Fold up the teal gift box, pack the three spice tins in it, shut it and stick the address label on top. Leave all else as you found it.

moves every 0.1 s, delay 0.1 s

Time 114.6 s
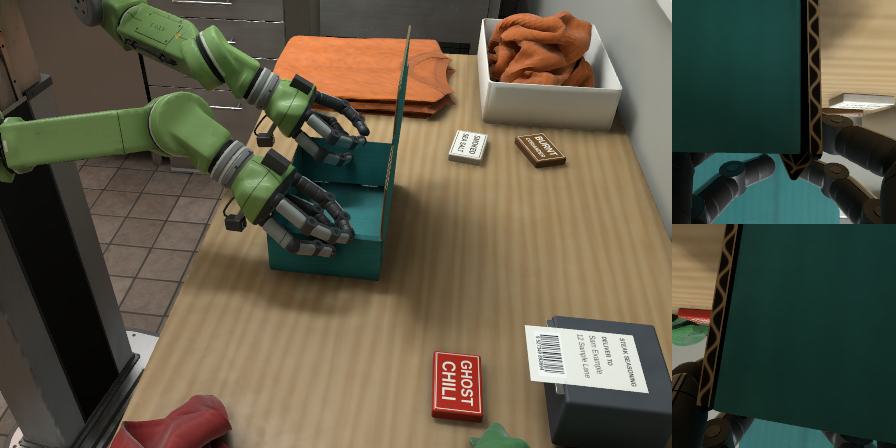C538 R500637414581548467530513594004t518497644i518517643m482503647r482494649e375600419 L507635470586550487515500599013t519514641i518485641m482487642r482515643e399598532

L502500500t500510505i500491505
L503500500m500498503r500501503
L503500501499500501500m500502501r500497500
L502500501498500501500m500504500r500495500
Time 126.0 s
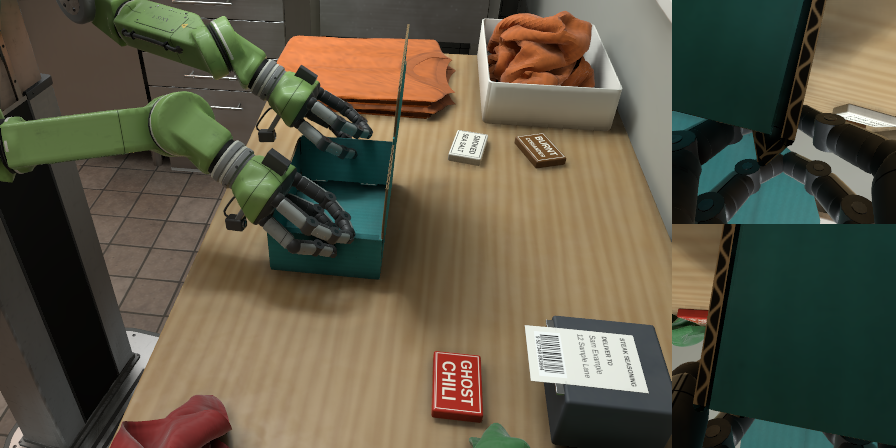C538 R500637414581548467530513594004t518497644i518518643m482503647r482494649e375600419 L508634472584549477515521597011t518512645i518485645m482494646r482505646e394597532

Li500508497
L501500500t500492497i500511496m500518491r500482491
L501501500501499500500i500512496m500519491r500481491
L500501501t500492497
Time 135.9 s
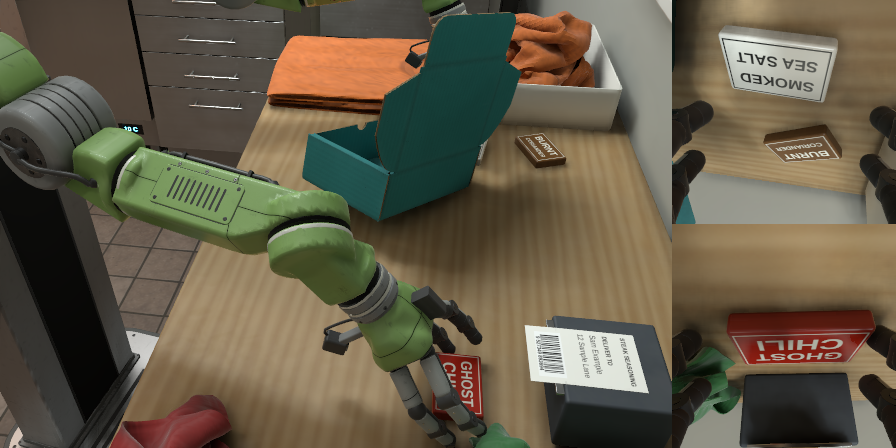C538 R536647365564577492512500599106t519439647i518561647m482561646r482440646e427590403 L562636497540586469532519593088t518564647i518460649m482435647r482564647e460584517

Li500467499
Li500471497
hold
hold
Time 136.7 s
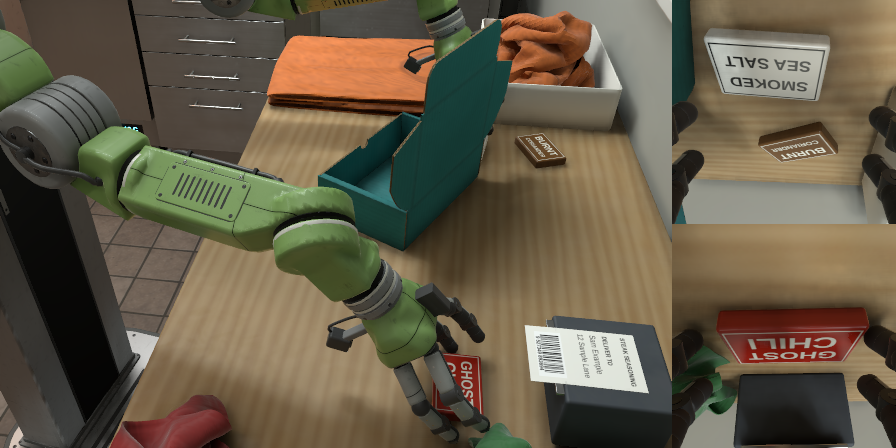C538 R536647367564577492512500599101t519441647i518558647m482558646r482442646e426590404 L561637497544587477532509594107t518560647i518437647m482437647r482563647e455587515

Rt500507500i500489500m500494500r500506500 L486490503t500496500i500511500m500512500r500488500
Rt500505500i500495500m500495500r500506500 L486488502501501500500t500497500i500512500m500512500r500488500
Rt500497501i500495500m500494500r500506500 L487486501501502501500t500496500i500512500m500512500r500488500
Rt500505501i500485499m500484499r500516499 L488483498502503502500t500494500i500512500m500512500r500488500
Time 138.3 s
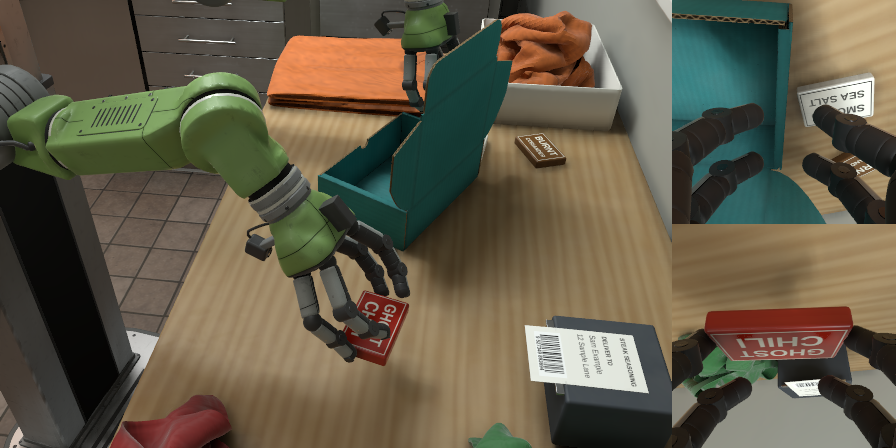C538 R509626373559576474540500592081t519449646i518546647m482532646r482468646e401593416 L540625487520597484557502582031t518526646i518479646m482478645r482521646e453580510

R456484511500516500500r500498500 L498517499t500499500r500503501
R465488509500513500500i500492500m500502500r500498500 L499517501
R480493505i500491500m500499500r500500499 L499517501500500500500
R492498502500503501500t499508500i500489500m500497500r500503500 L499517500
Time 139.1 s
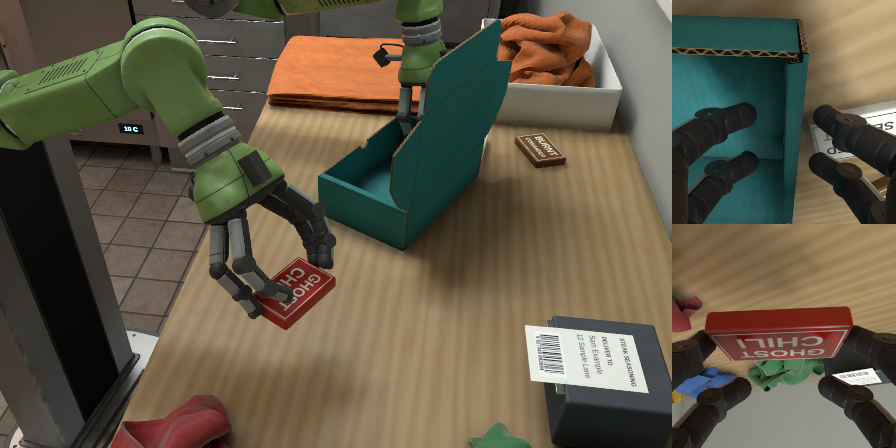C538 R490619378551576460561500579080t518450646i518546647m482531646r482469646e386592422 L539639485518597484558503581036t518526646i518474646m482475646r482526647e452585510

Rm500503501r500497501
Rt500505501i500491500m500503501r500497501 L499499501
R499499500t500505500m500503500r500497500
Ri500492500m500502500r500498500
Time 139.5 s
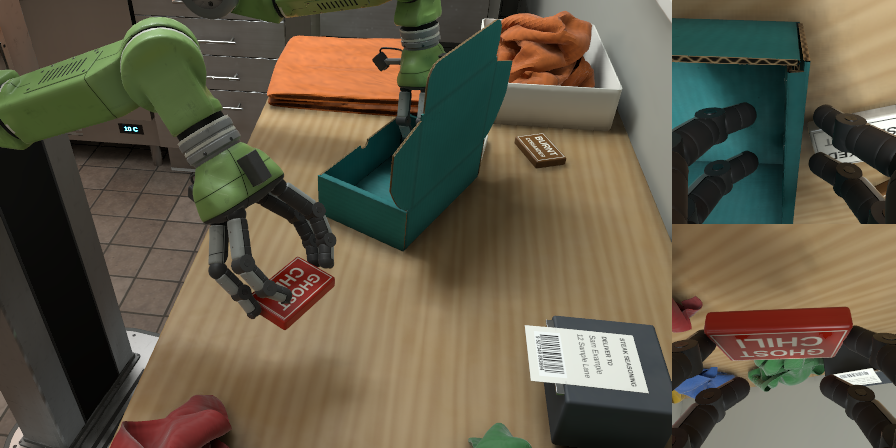C538 R490619378551576460561500579081t518449646i518546647m482533646r482467646e386592422 L539640485519597484558502581036t518526646i518474646m482475646r482526647e452585510

Rt500505500 L499499500
R498499500t500506500i500491500 L498498501
Rt500507500i500489500m500498500r500502500
Rm500497500r500503500
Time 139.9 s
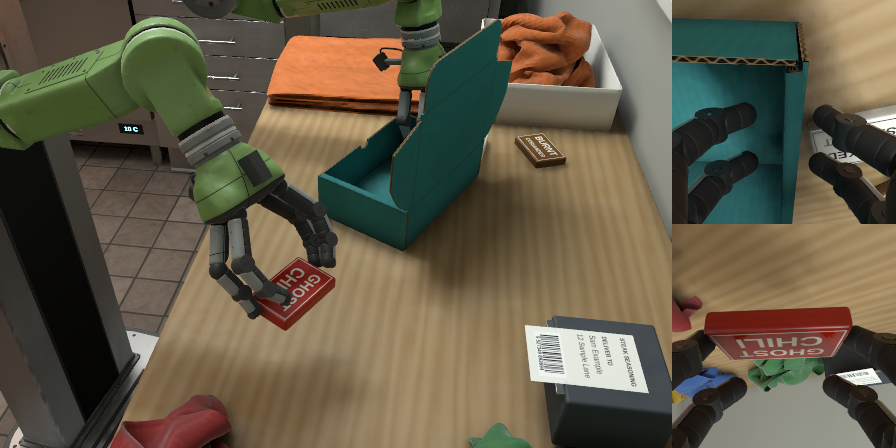C538 R490619378551576460561500579081t518449646i518546647m482535646r482465646e386592422 L539640486519597484558502581036t518526646i518474646m482475646r482526647e452585510

hold
R499500500m500499500r500501500
Rt500506500i499490499m500501500r500499500 L500500500499500501500t500496500i500505500m500504500r500495500
Rt500505500i499491499m500502500r500498500 L501500501497500502500
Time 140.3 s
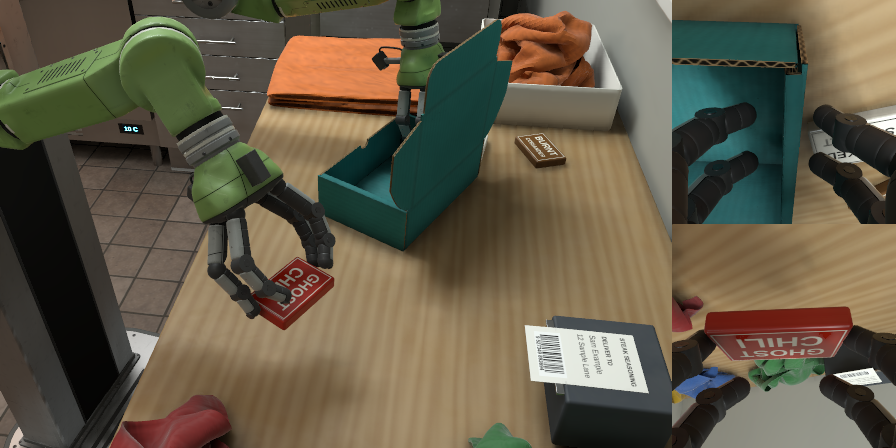C538 R490619377551576460561500579081t518449646i518546647m482533646r482468646e386592422 L539639486519597484558502581036t518526646i518474646m482475646r482526647e451585510

L501499502497500503500t500496500i500505500m500505500r500495500
Ri499492500m500502500r500498500 Lt500496500i500505500m500504500r500495500
Ri499492500 L499499501t500496500i500505500m500504500r500495500
Lt500496500i500505500m500504500r500495500
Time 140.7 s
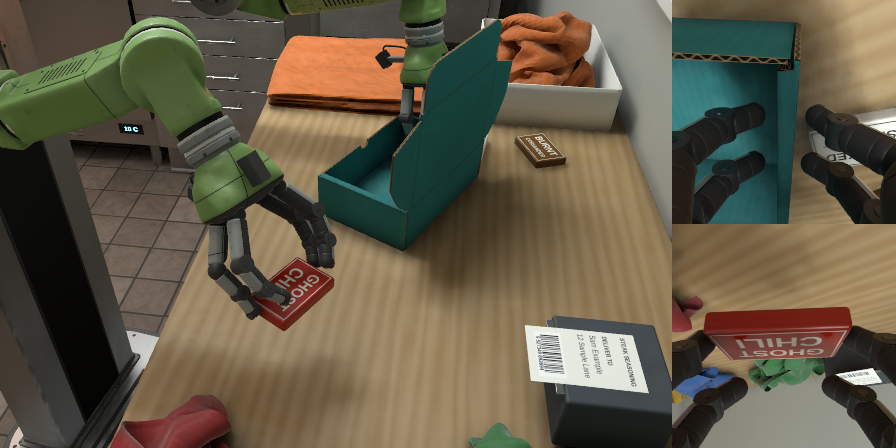C538 R490619377551576460561500579081t518449646i518546647m482534646r482466646e386592422 L539640486515597481558507581023t518520646i518481647m482480646r482519647e454584510

Ri499491500 Lt500496500i500505500m500504500r500495500
Rt500507501i499490500m500498500r500502500 Lt500496500i500505500m500504500r500495500
Ri499489500 Lt500496500i500505500m500504500r500495500
Ri499489500 Lt500496500i500505500m500505500r500494500
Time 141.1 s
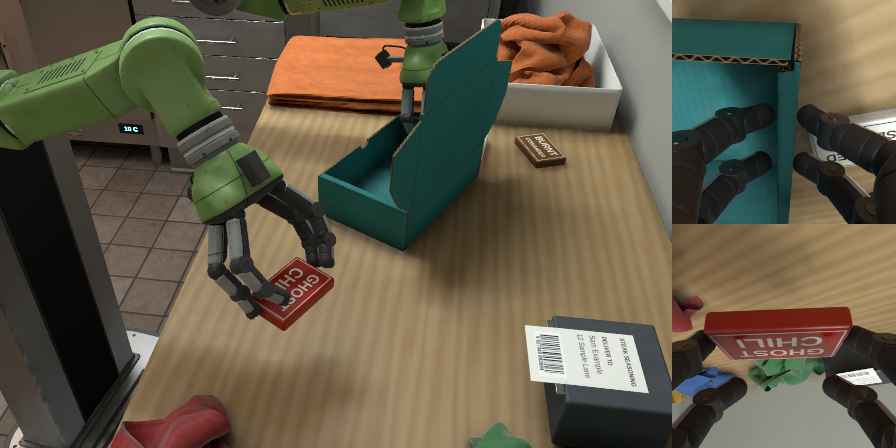C538 R490619377551576460561500579081t518449646i518546647m482534646r482466646e386592422 L539639486516597481558507581012t518515646i518486647m482485646r482514647e453584510

Ri499490500 Lt500496500i500505500m500505500r500494500
Rt500506500i499490500m500501500r500499500 Lt500496500i500501500m500505500r500499499
Rt500505500i499491500 L494500497500498500500t500499500i500503499m500502500r500497499
Ri499491500m500502500r500498500 L486500491500495500500t500494497i500512495m500510495r500487494
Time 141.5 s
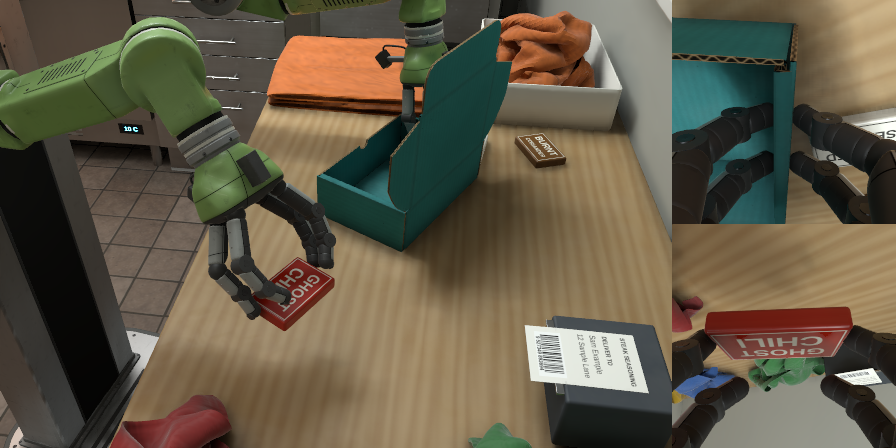C538 R490619377551576460561500579081t518449647i518546647m482534646r482467646e386592422 L539639486516597481558507581007t518512647i518488647m482488647r482512647e453584510

Ri499491499 L479500486500493500500t500487494i500521490m500519491r500478490
Ri499491499m500501500r500499500 L476499484500492500500t500484492i500525487m500524487r500474486
Rt500507500i499489499m500498500r500502500 L476499484500492500500m500523488
Ri499489500m500497500r500503500 L477499484500492500500i500523488r500476487
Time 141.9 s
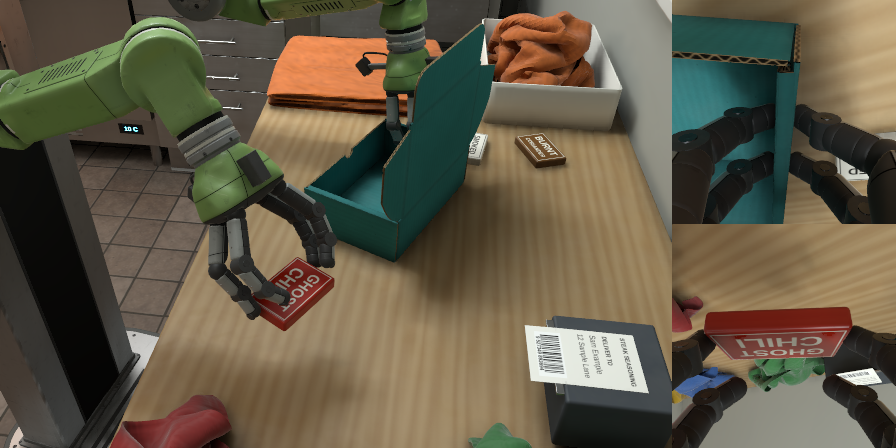C538 R490619377551576460561500579081t518449647i518546647m482535646r482465646e386592422 L532639480518597483549507587004t518511646i518491646m482489646r482509646e447586509

Ri499489500 L477499484500492500500
Ri499490500m500499500r500501500 L477499484499492500500
Rt500506500i499490500m500501500r500499500 L477499484499492500500
Rt500505500i499491500m500502500r500498500 L477500484500492500500
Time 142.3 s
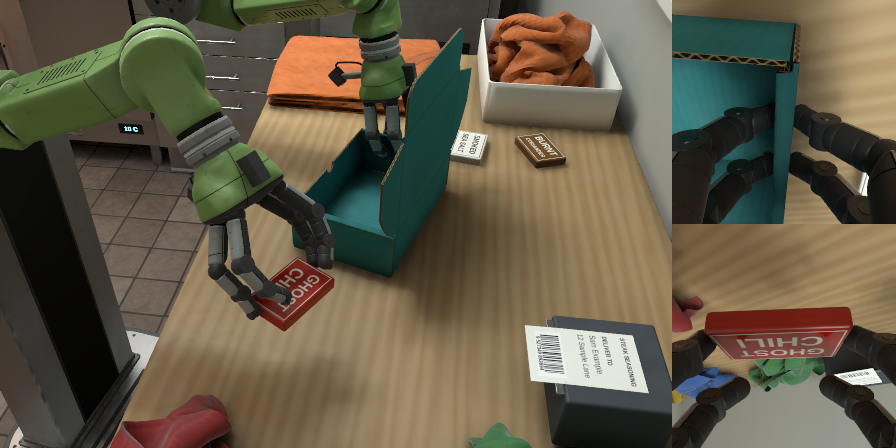C538 R490619377551576460561500579081t518450647i518546647m482533646r482468646e386592422 L523639474520597485539507592004t518511646i518491646m482489646r482509646e439587509

Ri499491500 L478499484500492500500
Ri499491500m500502500r500498500 L478499485500492500500
Ri499492500 L483499489499494500500
Ri499491499
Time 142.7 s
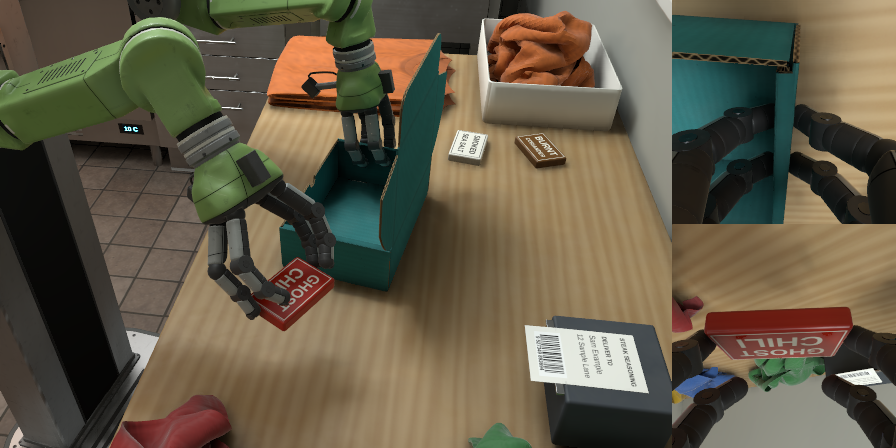C538 R490619377551576460561500579081t518449646i518546647m482534646r482466646e386592422 L514639467522597487528506596004t518511646i518491646m482489646r482509646e432588508

Rt500506500i499490499m500499500r500501500
Rt500507500i499489499m500497500r500503500 L500499500500500500500
Ri499489500
Ri499490500m500499500r500501500
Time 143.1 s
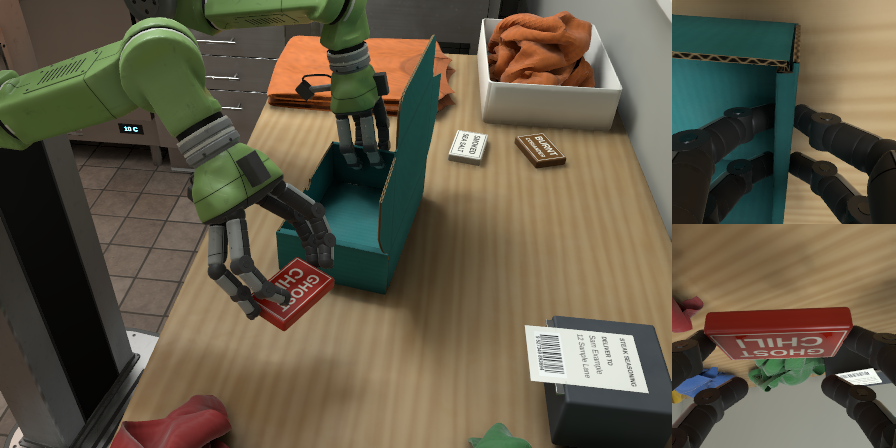C538 R490619377551576460561500579081t518449646i518546647m482533646r482467646e386592422 L513639467522597487527507596004t518511646i518491646m482489646r482509646e431588509

Rt500506500i499491500m500501500r500499500 Lt500492497i500512495m500512495r500487495
Rt500505500i499491500m500502500r500498500 Lt500499500i500501500m500501500r500499500
Ri499491500m500502500r500498500 L498499501499500500500t500501500i500499500m500499500r500501500
Ri499491500m500502500r500498500 Lt500501500i500499500m500499500r500501500
R499499509500498500500t500505500i499492500 Lt500502499i500499499m500499499r500502499
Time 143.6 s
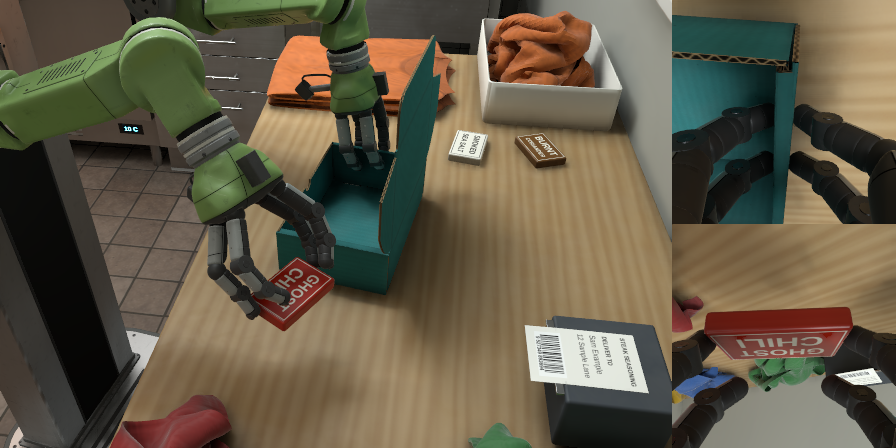C538 R490619377551576460561500579081t518449646i518546647m482534646r482466646e386592422 L513639467521597487527507596007t518512647i518489647m482487647r482511647e431588509

R499500524500495500500i499491499 L500499500t500502499i500498499m500498499r500502499
R504500539500493500500t500506501i499490500m500499500r500501500 Lt500509499i500489499m500492499r500511499
R511501549500492500500t500507501i499489500m500497500r500503500 Lt500514500i500485500m500486500r500515500
R517501553500491500500i499489500 L499489501t500517501i500482501m500483501r500518501
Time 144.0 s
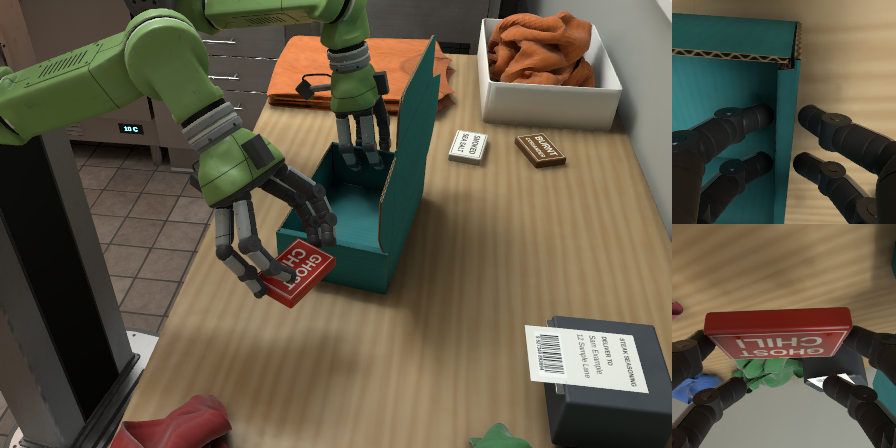C538 R491619388554576464556500583081t518449647i518546647m482535646r482466646e384591422 L513639466521597487527507596020t518519646i518483646m482483646r482517646e431588509

R520501554501490500500t500507500i499489500m500499500 L499471501t500517501i500482501m500482501r500518501
R520501554501490499500t500506500i499490500r500499500 L501456503500499499500t500518500i500482500m500481500r500518500
R519501554501490500500i499491500m500502500 L502450508501497498500t500518500i500481500m500481500r500518500
R519501554500490500500t500505500i499491499r500498500 L506459519501493496500t500518500i500481500m500481500r500518500
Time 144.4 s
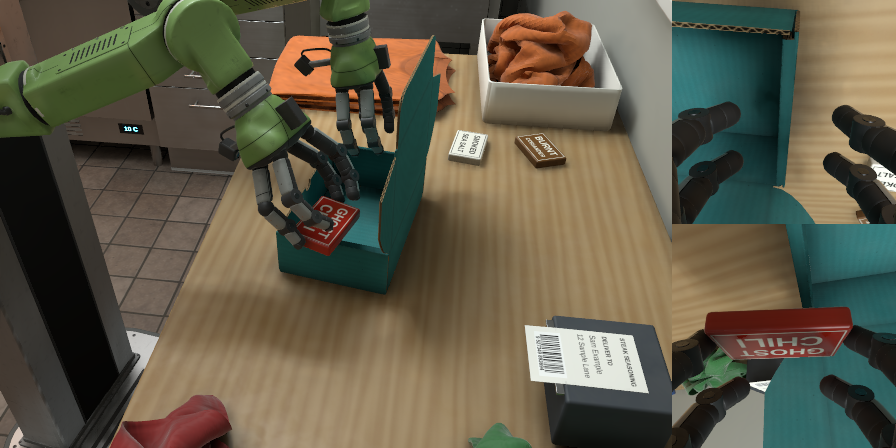C538 R499620411558576471544500590081t518449647i518546647m482533646r482467646e387591422 L513627467523596487526507596064t518541646i518461647m482461647r482539647e431585508

R520500554500491500500i499491499m500502500r500498500 L511477531502488493500t500517500i500481499m500482499r500518499
R518501551501491500500i499491499 L515494541502484491500t500510500i500488499m500488499r500513499
R515500544501492500500i499491500 L516500544502483490500
R510500529501494500500t500506500i499491500r500501500 L517500544502483490500
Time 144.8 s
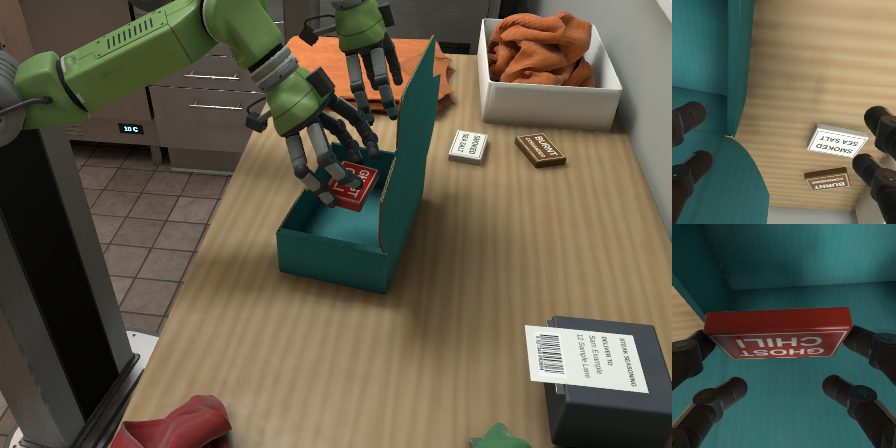C538 R507620432561577478533500594081t518449647i518546647m482535646r482466646e396591424 L519619480534594494509503600103t518560647i518441647m482441646r482559647e429583511

R504499514t500507500i499490500m500499500 L517500543503483489500m500499500
Ri499489500m500498500r500502500 L522504537502488490500
R498499499i499489500 L530510526502498492500
R499499498500500499500i499490500m500499500 L536515513501508494500
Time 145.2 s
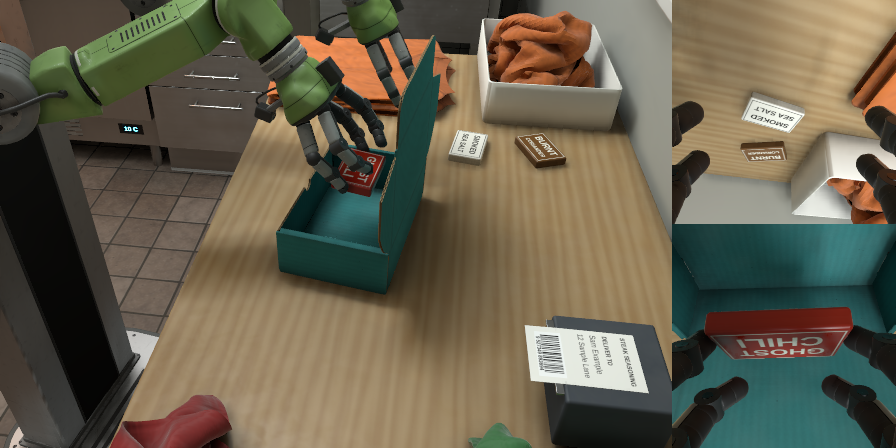C538 R509620438561577481530500596081t518450646i518546647m482534646r482467646e399591426 L527620497546589504491501600104t518560647i518440646m482440646r482560646e426586513

Rt500506500i499490500m500501500r500499500 L536517501501516496500
Rt500505500i499491499 L533518494500519498500
Ri499491499m500502500r500498500 L532518491500520499500
Ri499491499 L529516491500519500500
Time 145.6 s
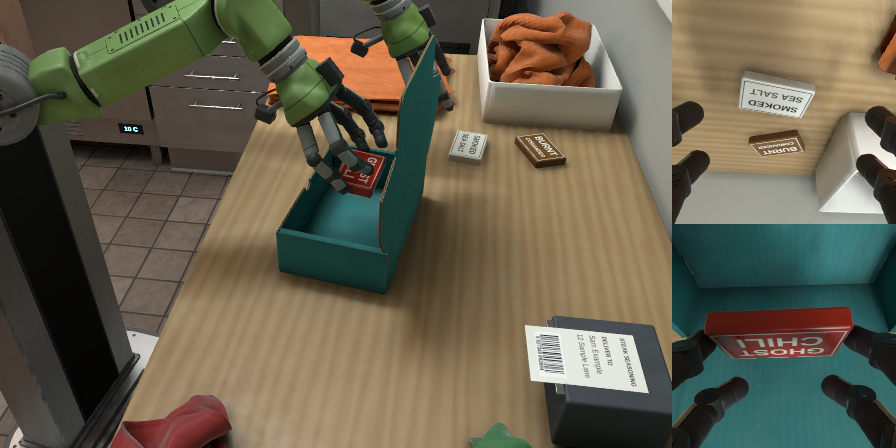C538 R509621437562576481530500596081t518449646i518546647m482534646r482466646e399591426 L542627498549587494512500599104t518560647i518440646m482440646r482560646e435588513

Rt500505500i499492500 L524513492500517499500
Ri499491500 L516509494500512499500
R498500500t500506500i499490500m500499500r500501500 L507504497
Rt500507500i499490500m500498500r500502500
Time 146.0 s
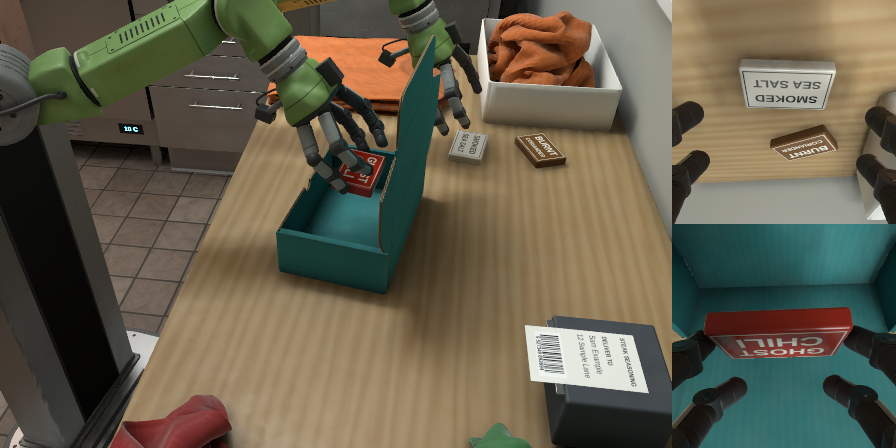C538 R509621438562576481530500596081t518449646i518546647m482535646r482465646e399591425 L551632495547587485531500595104t518560647i518440646m482440646r482560646e445588513

Ri499489500
Ri499490500
Rt500506501i499490500r500499500
Ri499491500m500501500
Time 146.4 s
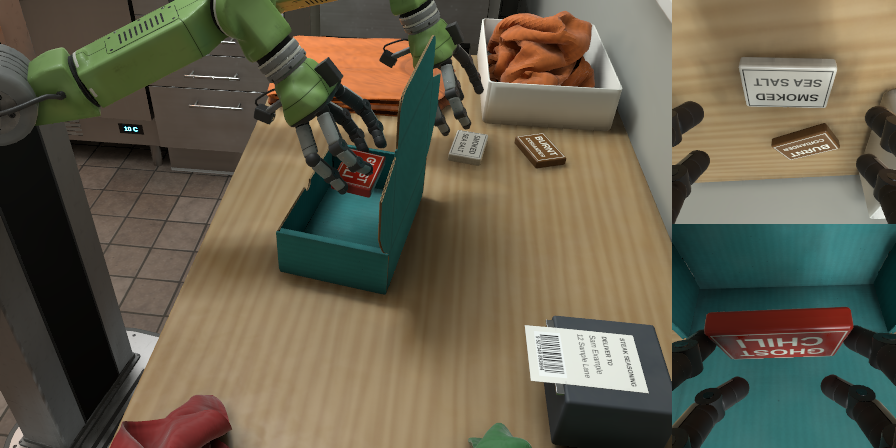C538 R508621438562576481530500596081t518449646i518546647m482533646r482467646e399591425 L551632495548587484532500595104t518560647i518440646m482440646r482560646e445588513

Rt500505500i499491500 L499499498
Ri499491500m500502500r500499500
Ri499491500m500501500
Ri499491499
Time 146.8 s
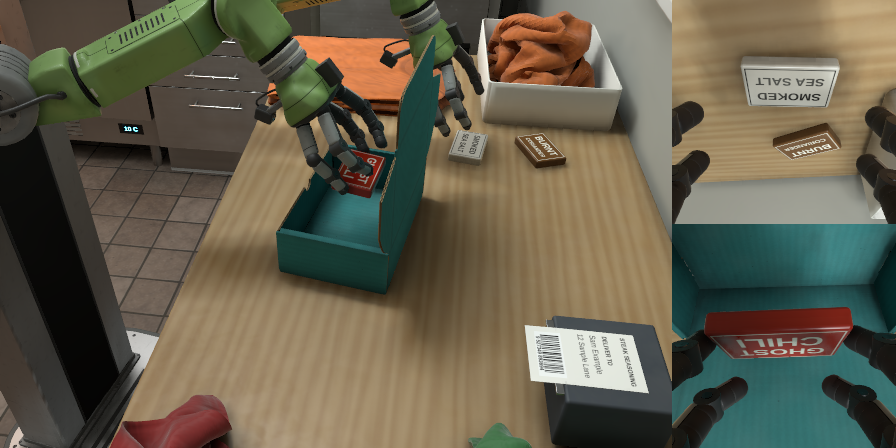C538 R509621438562576481530500596081t518449646i518546647m482535646r482466646e399591425 L551632495548587484532500595104t518560647i518440646m482440646r482560646e445588513

Rt500506500i499490499m500499500r500501500
R499501500i499490500m500498500 L499501500
R499515500i499490500 L504507499
R499530500i499491500m500499500 L508513497
R499540500i499491500m500501500r500499500 L510515496
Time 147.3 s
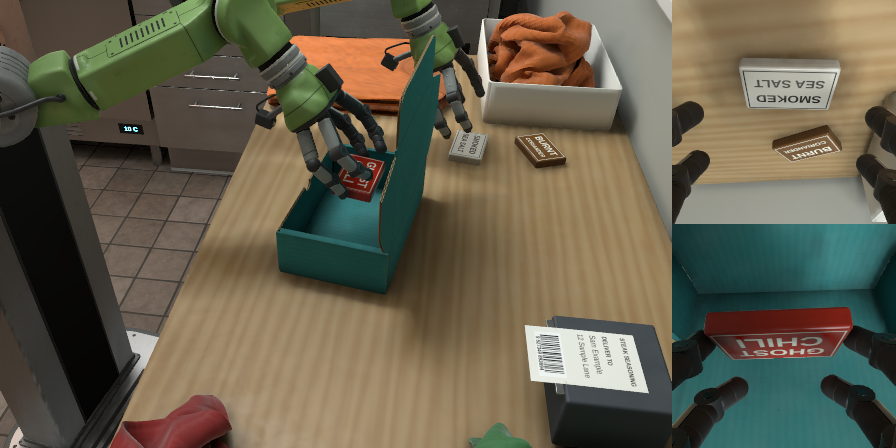C538 R508625438562576481530500596081t518449646i518546647m482533646r482466646e398591425 L553634494547587484532500595104t518560647i518440646m482440646r482560646e446588513

R500540500i499491500m500502500 L509516497
R499535500t500505500i499491499 L507515497500499500500
R498528500r500499500 L505513498
R498520500t500506501i499491500m500499500r500501500 L503511498
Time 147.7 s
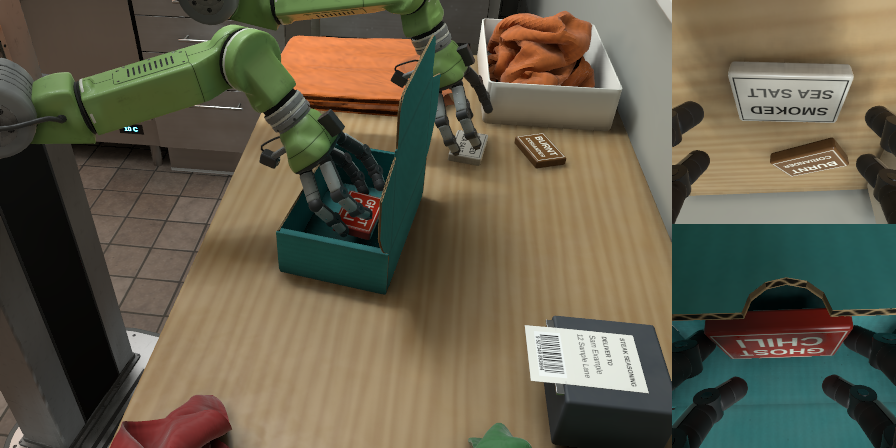C538 R509640438562576481530500595081t518449646i518546647m482535646r482466646e397595425 L557641493547587485531500595104t518560647i518440646m482440646r482560646e450589512

R498515500i499491500m500499500 L502512499
R499508500i499491500 L503511498
Rt500506500i499491500 L503511499
Ri499491500 L501507499
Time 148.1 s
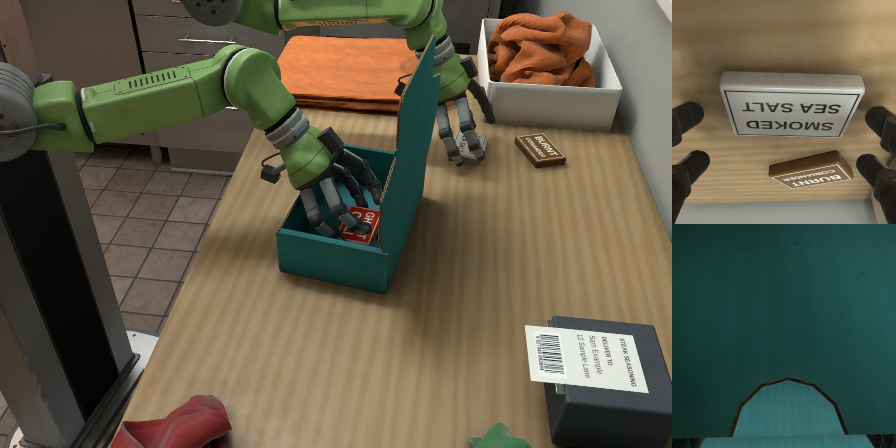C538 R509645438562576481530500596081t518449647i518546647m482534646r482466646e397596425 L558646493547587485531500595104t518560647i518440646m482440646r482560646e452589512

Ri499491500r500499500
Rt500505500i499491500m500501500
Ri499491500
Ri499491500r500499500
Ri499491500
Rt500503500i499496500 Lt500494500i500506500m500507500r500494500
Rt501500500i500500501r500501500 L500499500t500488500i500512500m500512500r500488500
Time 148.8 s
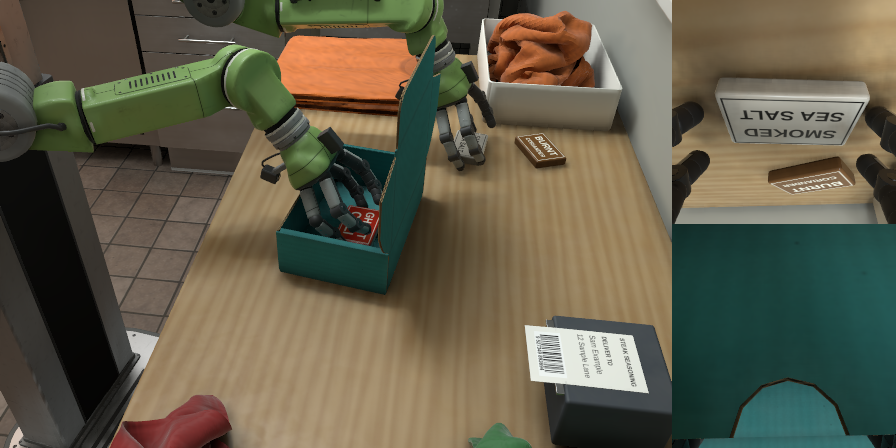C538 R509646438562576481530500596081t518449646i518546647m482535646r482465646e397596425 L559647492547587485531500595104t518560647i518440646m482440646r482560646e452589512

Rt500499500i500501500m500501500r500499500 Lt500489500i500513500m500513500r500488500
Rt500498500i500501500m500502500r500498500 Lt500493500i500511500m500511500r500488500
Rt500498500i500502500m500503500r500497500 Lt500499500i500501500m500506500r500495500
Rt500497500i500503500m500504500r500496500 Lt500506500i500502500m500502500r500499500
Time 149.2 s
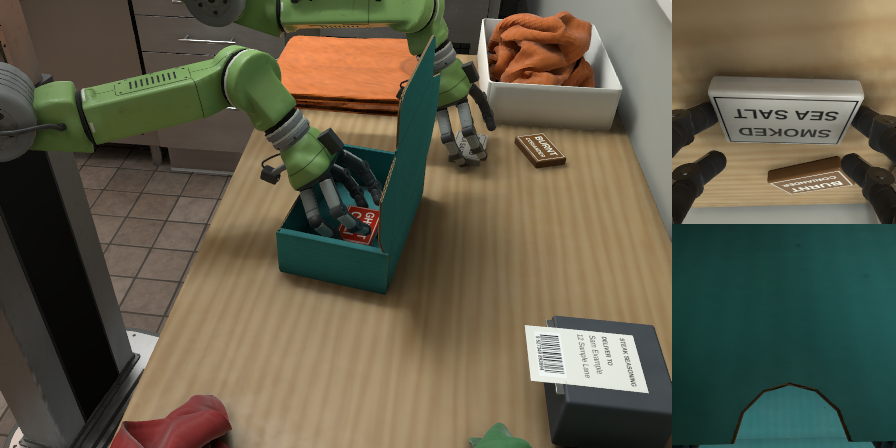C538 R509646438562576481530500596084t518448646i518548647m482535646r482465646e397596425 L559647493547587485531500595082t518550647i518451646m482453646r482547646e452589512

Rt500493500i500508500m500513500r500487500 Lt500499501i500512500m500510500r500491500
Rt500489500i500513500m500521500r500478500 Lt500488500i500526497m500523497r500477497
R499489500m500520500r500480500 L498492500t500479498i500531495m500529495r500471495
R499472500t500496500i500505499 L496480501i500527496m500520496r500480496
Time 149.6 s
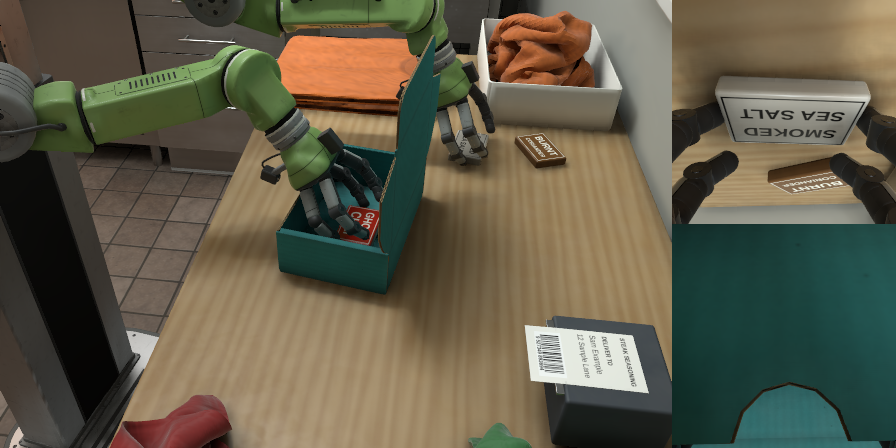C538 R509646438562576481530500596100t518440647i518556647m482548647r482452647e397596425 L559647492547587485531500595080t518553647i518456646m482465646r482536646e452589512

R498455499t500502500 L491469503499498500500t500481499i500525497m500507499r500493499
R498446498t500504500 L484466505500495500500t500486500i500520498m500495502r500505502
R495449491503503503500 L475468506500491500500t500489500i500517499m500490503r500510503
R491459481506507506500t500501500 L469472507500487500500t500491500i500514499m500489503r500511503
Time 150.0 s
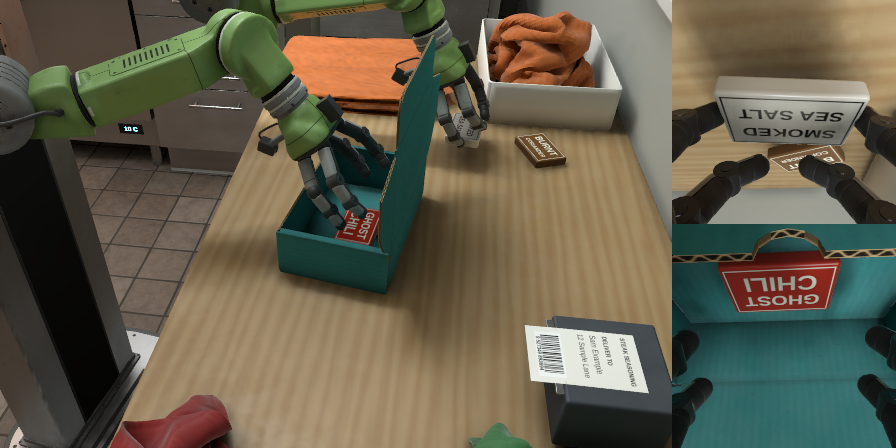C538 R509631437562576481529500596106t518439647i518561646m482560647r482440647e397593425 L556637494548587486528501596079t518551646i518456647m482482643r482519643e449588512

R487475471509509509500 L465476508500484500500t500492500i500512499m500491502r500509502
R486489466511511511500 L464478509500482500500t500493500i500511499m500493501r500507501
R485498464512512511500 L464479509500482500500t500494500i500510499m500494500r500506500
R485501464512512511500 L464480509500483501500i500509500
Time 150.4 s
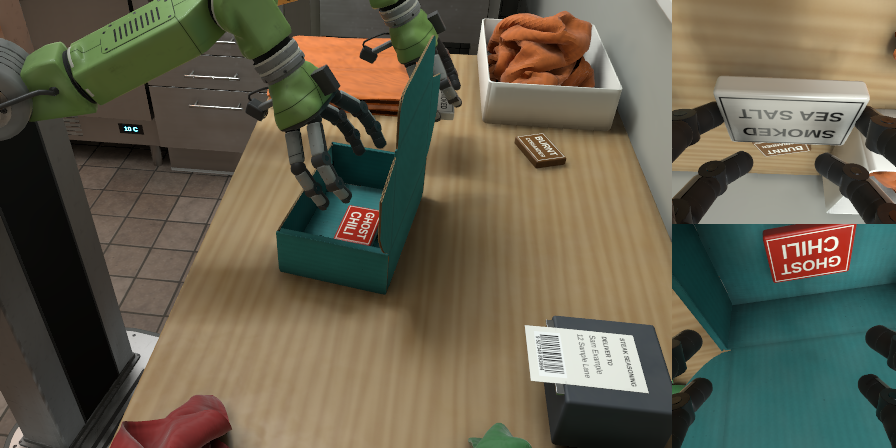C538 R504619427551584484540493591105t518440647i518561646m482560647r482440647e399588424 L542627497550586496507501600080t518551646i518455647m482470646r482531646e436588513

R484502464511512511500 L467481509500484501500t500495500m500497500r500503500
R485501465511511511500 L472484507500487501500i500508500r500502500
R485501465511511511500 L481489505501491500500e490501501
R485501464511512511500 Lt500494500i500510499
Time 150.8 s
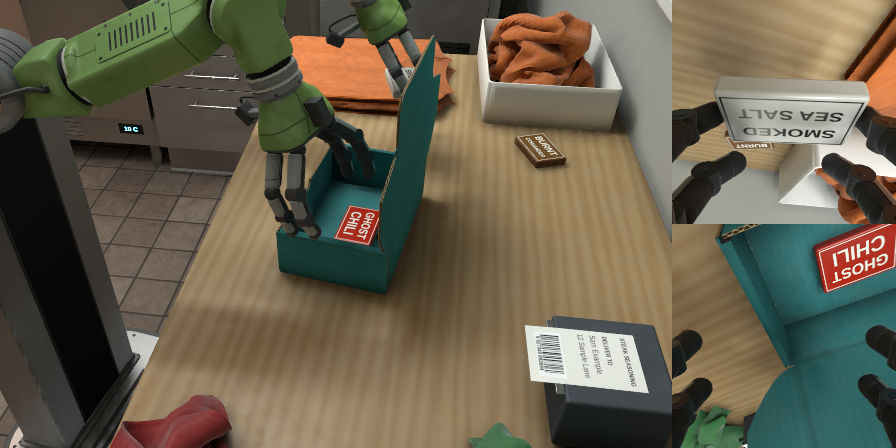C538 R498620413535593492556486581105t518440647i518561646m482560647r482440647e402584421 L530619501550586506486501599081t518552646i518455647m482466646r482535646e426587514

R485501464511512511500 L497499500t500493500i500511499m500501500r500498500
R486501464511512511500 L499500500500499501500m500502500
R485501465511511511500
R485501465511512511500 Li500510500m500501500
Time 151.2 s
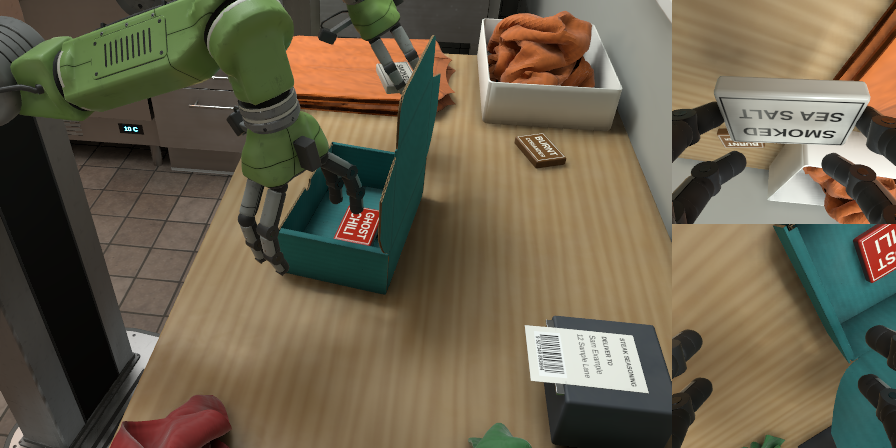C538 R492621399520598503571484568105t518440647i518561646m482560647r482440647e407579416 L527618501549587509482500598080t518552646i518455647m482466646r482535646e425588514

R489497468512512509500 Lt500494501i500509500m500499500r500501500
R497492472512513506500 Lm500498500r500502500
R506486479511514503500 Li500508499
R514480485511515500500 Lt500495500r500502500
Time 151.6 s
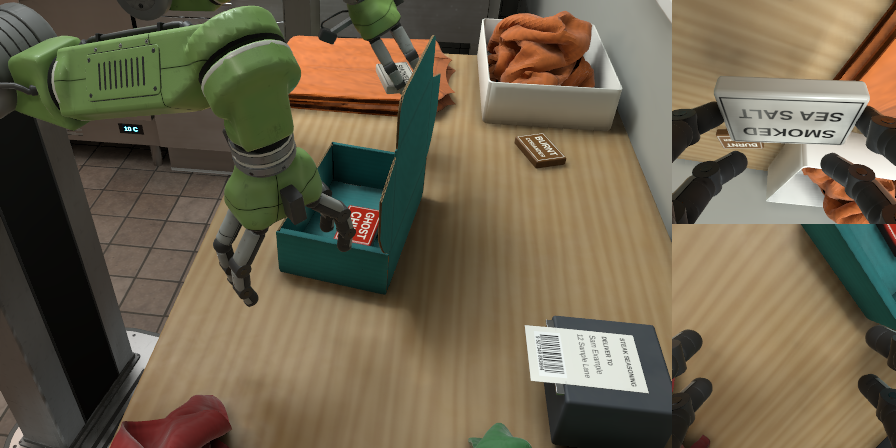C538 R488620386509598517584483552105t518440647i518561646m482560647r482440647e414572408 L527618501549587509481500598081t518552647i518455647m482466646r482535646e425588514

R519476490511516497500 Lt500493500i500511499m500501500r500499500
R521475492511516496500 Lt500492500i500512500m500503500r500497500
R520475493511515496500
R520475493511515496500e512489486 Lm500501500
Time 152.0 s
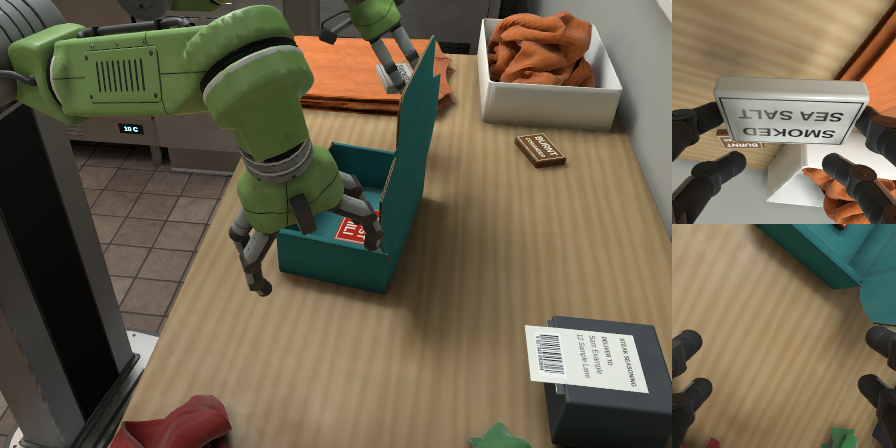C538 R496611381516594530592475529105t518440647i518561646m482560647r482440647e420565402 L527618501549587509481500598080t518551646i518455646m482466646r482535646e425588514

R519477493510514496500e510491487 Lt500494500i500510499m500499500r500501500
R517481494508513497500e508493490 Lm500498500r500502500
R511486496506509498500 Lt500495500i500509499m500498500r500503500
R504494499 L499500501i500508500m500498500
